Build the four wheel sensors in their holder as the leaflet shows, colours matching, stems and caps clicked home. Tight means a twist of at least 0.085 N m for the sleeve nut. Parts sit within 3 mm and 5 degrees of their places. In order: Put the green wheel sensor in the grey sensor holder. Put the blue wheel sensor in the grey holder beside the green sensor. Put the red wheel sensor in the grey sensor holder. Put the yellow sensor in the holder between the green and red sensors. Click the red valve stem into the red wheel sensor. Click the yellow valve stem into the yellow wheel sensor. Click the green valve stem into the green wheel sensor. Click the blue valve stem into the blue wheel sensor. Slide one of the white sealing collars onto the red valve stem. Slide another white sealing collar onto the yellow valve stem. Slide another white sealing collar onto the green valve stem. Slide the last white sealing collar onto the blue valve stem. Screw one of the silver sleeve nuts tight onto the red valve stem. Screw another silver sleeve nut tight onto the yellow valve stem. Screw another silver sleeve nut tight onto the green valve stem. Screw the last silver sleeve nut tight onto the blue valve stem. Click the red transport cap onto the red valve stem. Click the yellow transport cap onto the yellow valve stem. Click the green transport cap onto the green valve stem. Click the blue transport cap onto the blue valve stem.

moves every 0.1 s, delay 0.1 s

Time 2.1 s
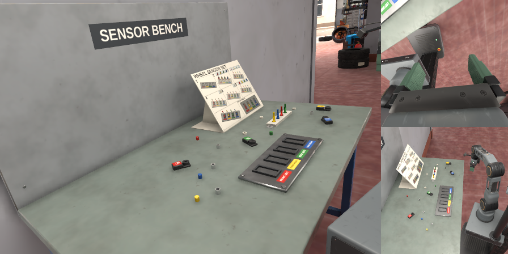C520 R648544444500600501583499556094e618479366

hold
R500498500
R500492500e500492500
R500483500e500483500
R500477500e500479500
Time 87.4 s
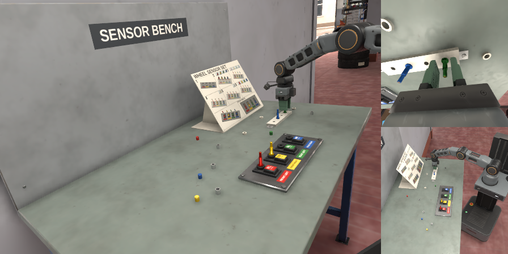C520 R605602550500600500565500576027e641523479

R500504500
R500501500
hold
R500500500500500500473
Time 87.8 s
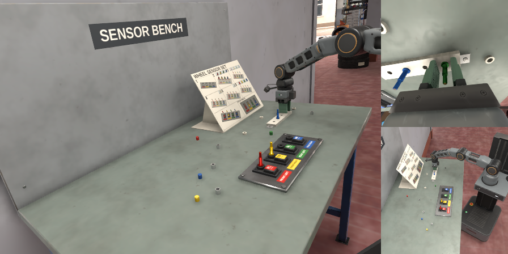C520 R605604550500600501565500576027e641525479

hold
hold
hold
hold
hold
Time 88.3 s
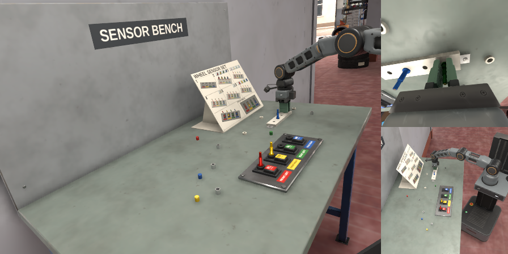C520 R605604550500600501565500576009e641525479

hold
hold
R500497500
R500492499
R500482497
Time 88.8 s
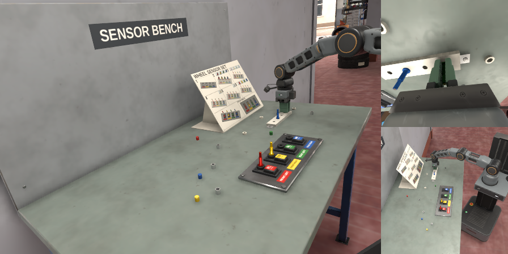C520 R605604550500600501565500576008e641524479

R498473493
R493473481
R489480469
R486488459
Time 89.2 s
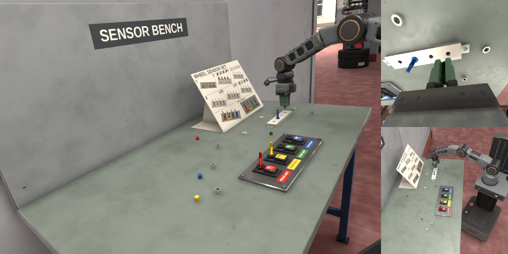C520 R603594546499600501565500576008e640512476

R484493452
R483495450
R483496450
R483498451
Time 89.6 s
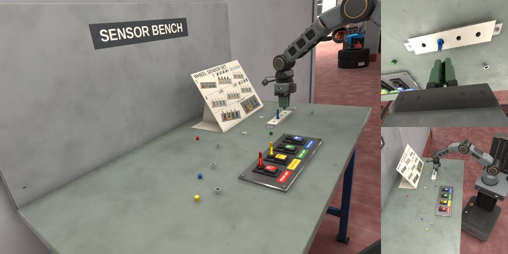C520 R595591526500600501565499576008e636496466

R483500451
R482500450
R482499450
R483500451
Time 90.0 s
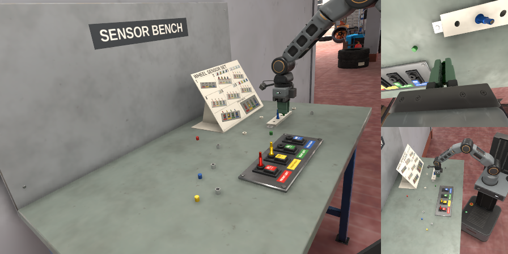C520 R588590507500600501565500576008e632487456

R483500451
R483500451
R483500451
R483500451
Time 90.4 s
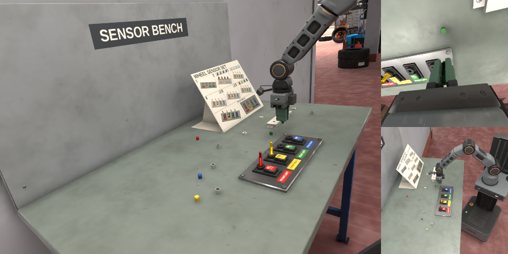C520 R578590482499600501565500576008e628482445

R483500452
R485503456500499500500
R487507462
R491512475
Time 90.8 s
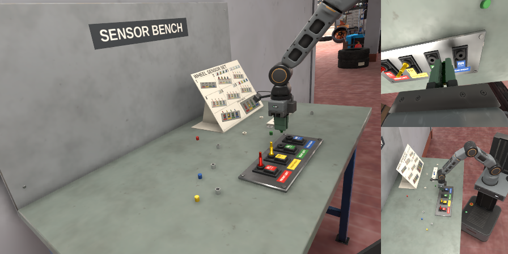C520 R570591461499600501565500576008e623480435

R496514488
R498511496
R500506499
R500502500
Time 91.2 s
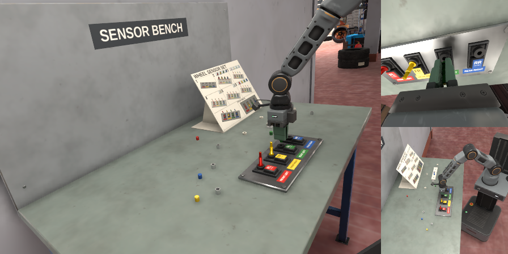C520 R567596454500600501565500576008e619483432

hold
hold
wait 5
R500501501
R500502501500501500500
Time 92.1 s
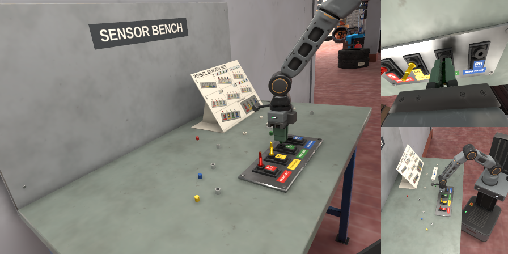C520 R567597454499600501565500576008e619483433

R500504501
R500505500
R500505500
R500505500
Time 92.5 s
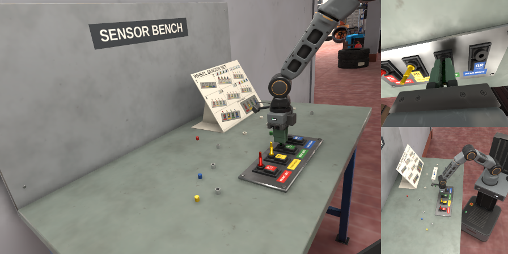C520 R567598454499600501565500576008e618484433

R500506500
R500505500
R500505499
R500506499
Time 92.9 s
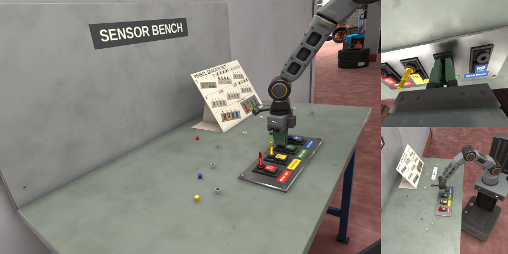C520 R567600454499600501565500576008e618485433

R500508499
R500511500
R500513500
R499500500
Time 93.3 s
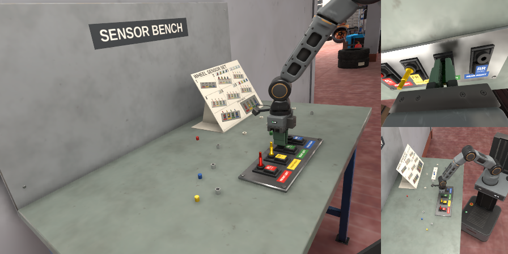C520 R567601454499600501565500576008e617486434

R500499500
hold
hold
hold
